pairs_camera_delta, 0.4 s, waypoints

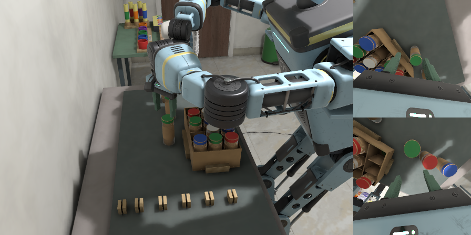R 19 -154 1213, 3 81 58, -77 -35 53, 58. L -39 -26 1011, 3 81 58, -77 -36 53, 58. Base. Camera 752, -3 -81 -58

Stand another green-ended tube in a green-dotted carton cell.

R: position x=-56 y=-42 z=+66 rotation rx=+0.2 ry=-0.1 rz=+0.2 | L: position x=+5 y=-3 z=+47 | base forward=+0 left=+0 turn_left=+0.0
